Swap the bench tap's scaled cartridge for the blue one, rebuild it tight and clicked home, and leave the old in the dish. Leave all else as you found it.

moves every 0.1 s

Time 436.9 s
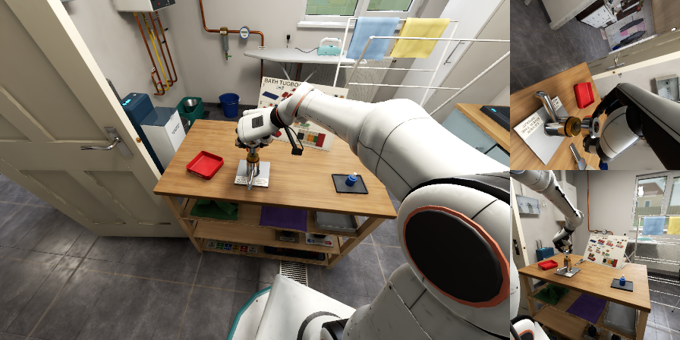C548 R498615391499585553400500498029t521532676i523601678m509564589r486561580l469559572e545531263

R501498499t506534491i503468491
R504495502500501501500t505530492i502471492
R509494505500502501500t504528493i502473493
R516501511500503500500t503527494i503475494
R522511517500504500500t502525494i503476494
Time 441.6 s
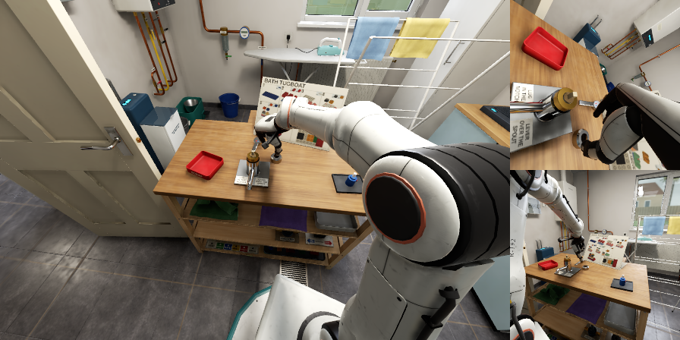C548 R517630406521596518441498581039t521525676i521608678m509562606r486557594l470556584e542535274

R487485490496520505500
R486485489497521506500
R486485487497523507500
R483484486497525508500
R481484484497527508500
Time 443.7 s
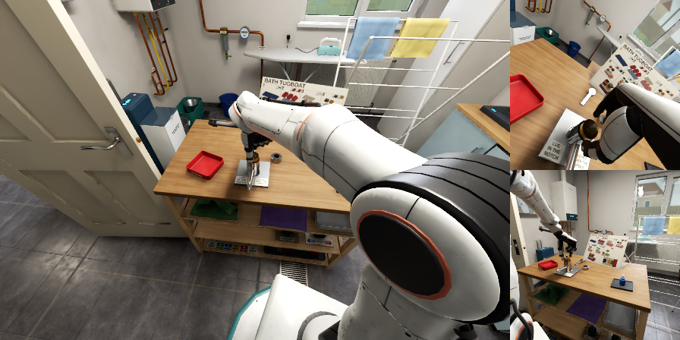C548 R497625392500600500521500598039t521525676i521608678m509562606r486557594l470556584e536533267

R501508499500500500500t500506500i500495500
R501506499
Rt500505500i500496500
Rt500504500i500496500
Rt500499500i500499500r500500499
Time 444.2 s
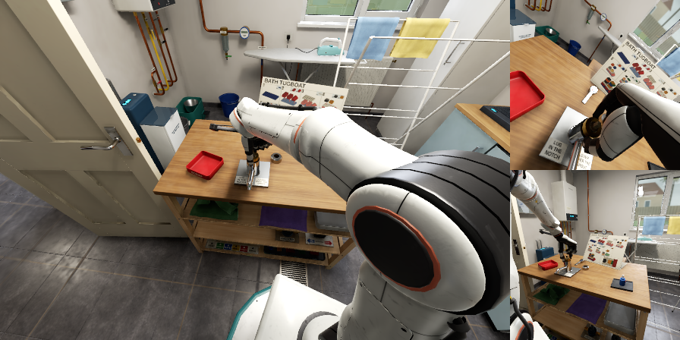C548 R498629392500600500521500598030t521531676i522603678m509561606r486557594l470556584e536533268

Rt501508499i501491499m500500498r500500498l500500499
Rt502520496i502480496m500500496r500500496l500500496
Rt503532491i504469491m500499495r500500496
Rt503533490i504470490m500500495r500500496l501501496
Rt503534490i504468490m500500495r500500496l501501496
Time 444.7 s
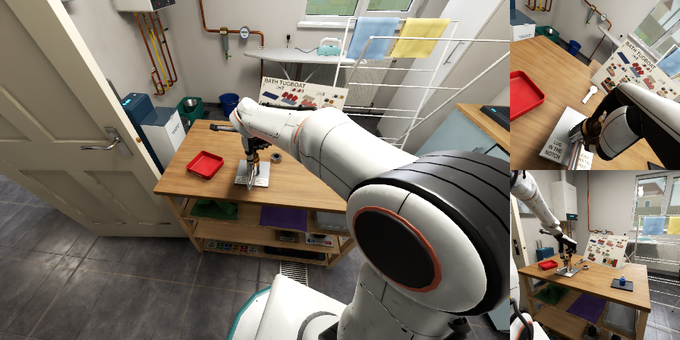C548 R498629392500600500521500598023t521535676i523597677m509561600r486557590l470556580e536533268

Rm500500495r500500496
Rm500500496r500501496l500501497
Rm500500496r500501496l500501497
Rm500500496r500501496l500501497
R500499499500497500500
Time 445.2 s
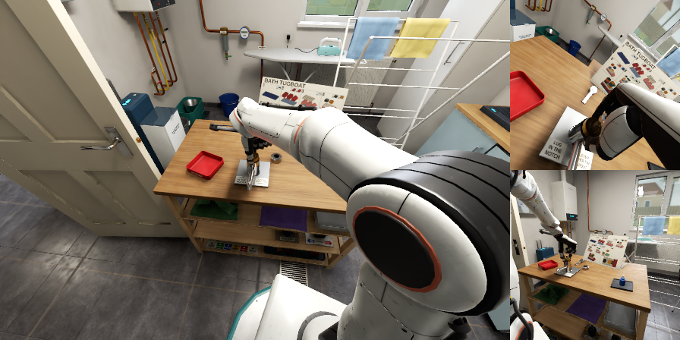C548 R498629392500600500521500598023t521535676i523597678m509561593r486558583l470558575e536533268

R500499499500491500500m500501497r499501497l500501498
R500499499500485501500
R500499499500479501500
R500499499500476501500t504534490m500502498r500502499l500501499
R501499499500477501500
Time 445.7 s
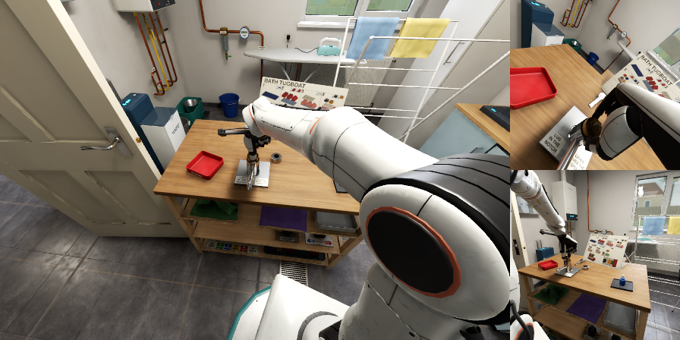C548 R497629392501600500490500600024t521535676i522597678m509563590r486559580l469559573e538533267

R501499499500478501500
R500499498500479501500r499502499
R500499499500478501500
R500499499499477502500
R500499499499477502500
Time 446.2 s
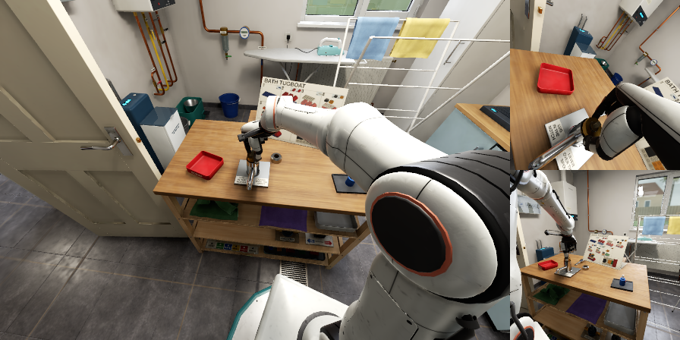C548 R498629392501600500451501587024t522535676i522597678m509564589r485561579l469560572e541533269

R499499499500477501500
R499498499500477501500
R500498499500473501500
R500498499499468502500
R500498499499466502500
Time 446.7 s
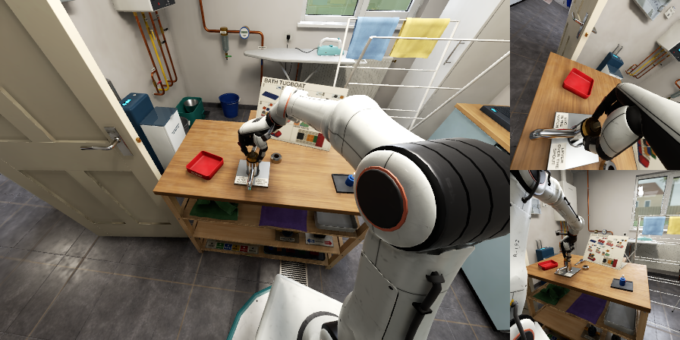C548 R498629392501600501420501559024t522534676i522597678m509564589r485561579l469560572e542537279

R499498499499461501500
R499498499499457501500
R500498499499461501500
R500497499499469501500
R500497499498482501500
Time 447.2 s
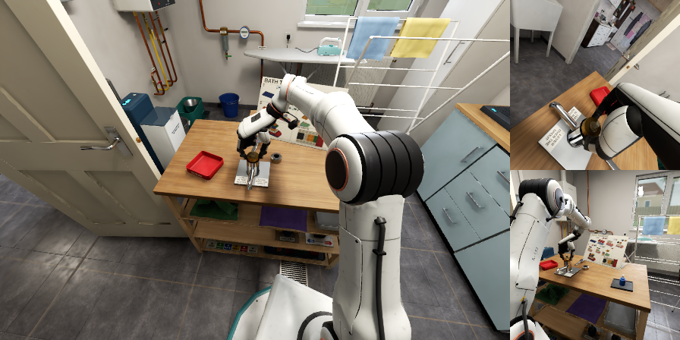C548 R498629392500600501401500488025t524534677i523596678m509564589r485561579l469560572e541549298

R500498499498494500500
Rt500535489
hold
Rt500528492i503475492
R499497498t500511498i501490498
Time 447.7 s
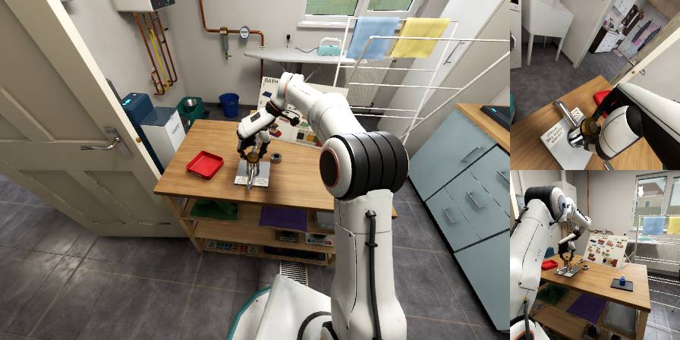C548 R498629392500600500401500483024t524534676i523597678m509564589r485561579l469560572e541551301

R499496498t500499500i500501500
Rt500499500
R501496499t500499500i500502500
R505496499t500499500i500502500
R510495499t500496500i500505500m500499502r500499501l500499501
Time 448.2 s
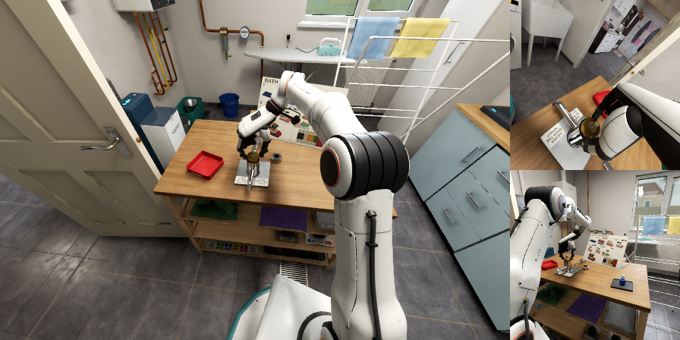C548 R498628392500600500401500483029t524531677i522600678m509564589r485561579l469560572e541551301

R516496493t499491500i500512500m500499508r500498506l501498505
R520498486t498491500i499512500m500497511r500498505l501497507
R523499485i499508500m500498511r500498509l501499504
R523499490t499498500m500500508r500500505l501497505
R523499499i500498499m500501505r500501505l501498504
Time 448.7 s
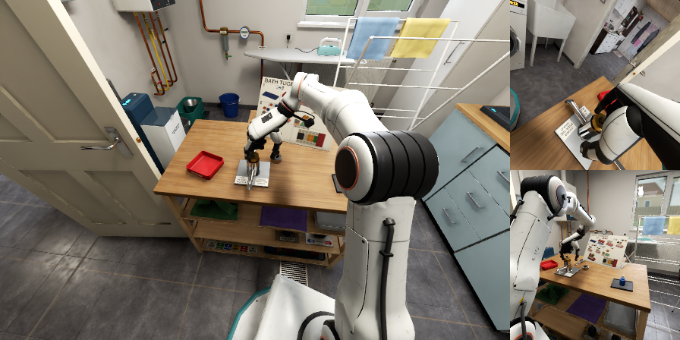C548 R507627387499600500401499483048t522522677i521621678m509561602r486558589l469557579e545547296

R522500506i500493499m500501503r500500503l501498504
R519500514500500499500i499489499r500500503
R515501521i498486500m500500501r500499502l501500502
R507502527i494483500r500499502
R498502528i493483499l500501502
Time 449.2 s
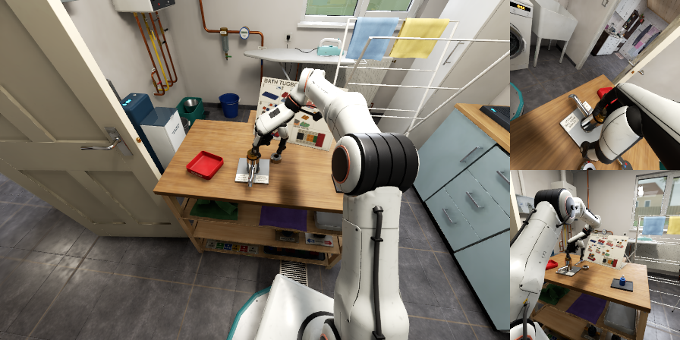C548 R514626395499600499402499480040t522521677i524604677m509562605r486558593l470555584e547553304

R488503522i494494499l500501501
R480502513i496504500
R476501503i496512502
R474502494i496520503
R476503485i496528504
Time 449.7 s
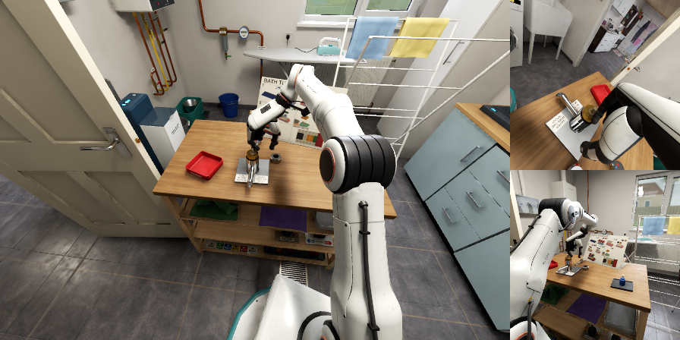C548 R506626400500600500402500483029t522522677i523583672m509562605r486557594l470556585e544558307

R480504478i495537505
R487508473i496540504
R493511469i496546504
R501513469i496551503
R508517473i497556502m499500500
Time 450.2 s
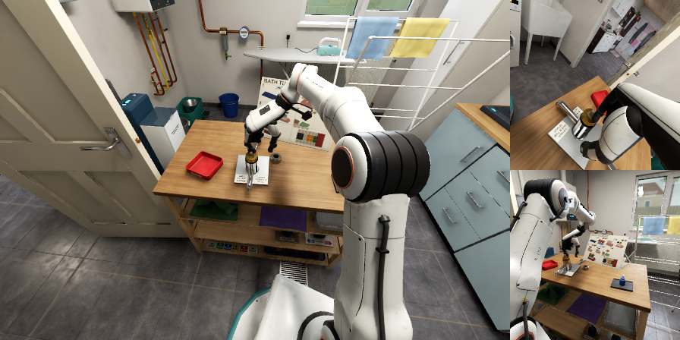C548 R505621391498600503401498484035t522522677i522593675m509562605r486557594l470556585e544548298

R513521481i498556500
R515524488i500553498
R514525496
R510523504i503539497
R503520510i504531498m501500500
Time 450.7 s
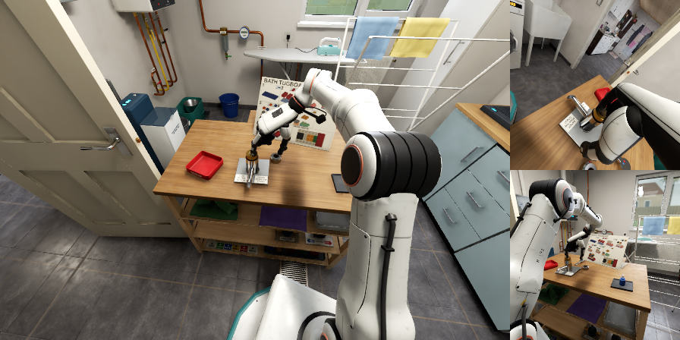C548 R515626391496600500401496485059t522521677i521642675m508562605r486557594l470556585e548548298

R495510516i503514499
R494500519i500484504
R489501517i499475504
R484502512i499471503
R481504505i499471501
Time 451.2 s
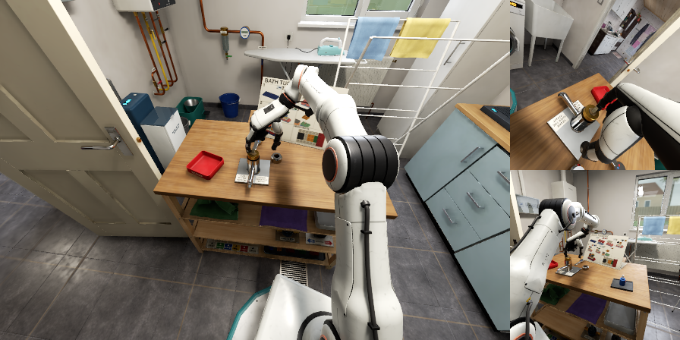C548 R509626399498600499402498482053t522521677i522631678m509562605r486557594l470556585e546558308

R482504496i500474500
R485505489i500481499
R490505482i501487499
R496505477
R504505476
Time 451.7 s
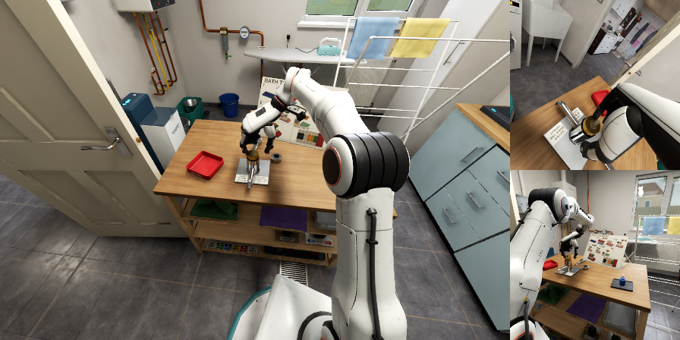C548 R502625393498600500402498483039t522522677i521603677m509562605r486557594l470556585e543552302

R511505478i501500501
R517504484i500502501
R521501490i500502501
R523499498i499503501
R521499505i499504500
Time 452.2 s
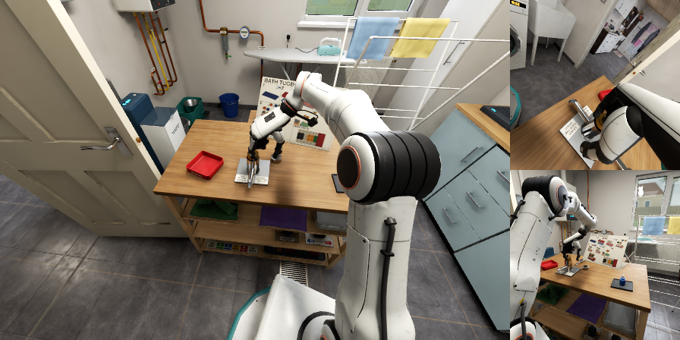C548 R511627388500600500402500483041t522522677i522607678m509562605r486557594l470556585e546547296

R517499512i500504500
R511500517
R503500521i499503500
R495500522i497506500
R486500518i497510500
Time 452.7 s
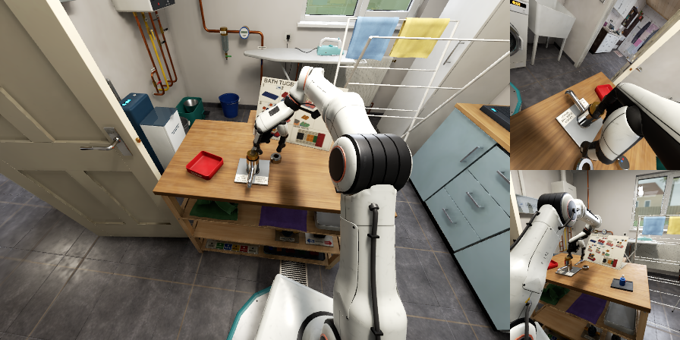C548 R514626398500600499402500482038t522522677i523601677m509562605r486557594l470556585e547555305

R479501512i497513501
R474501502i497518501
R472502493i497524502
R475503483i498529503
R478505475i498535504
